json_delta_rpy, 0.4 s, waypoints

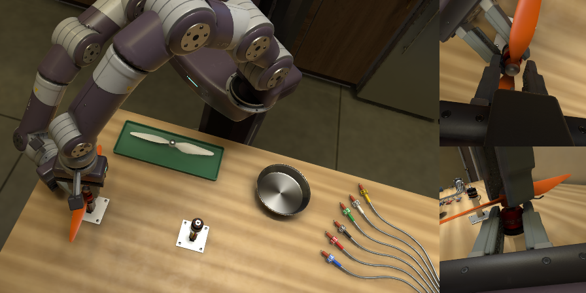R 499 166 935, -18 98 13, 98 18 -1, 28. L 499 169 969, 1 0 -100, -76 66 -1, 32. Base. Camera 601 551 1795, -44 -32 -84, -79 59 18

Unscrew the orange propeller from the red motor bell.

{"right": {"position": {"x": 0.4, "y": 0.0, "z": -0.2}, "rotation": {"roll": 0.0, "pitch": 0.4, "yaw": -0.1}, "grip": 0.00}, "left": {"position": {"x": -0.8, "y": -0.3, "z": 0.0}, "rotation": {"roll": 0.0, "pitch": 0.1, "yaw": 0.5}, "grip": 0.00}, "base": {"forward": -0.1, "left": 0.0, "turn_left": 0.0}}
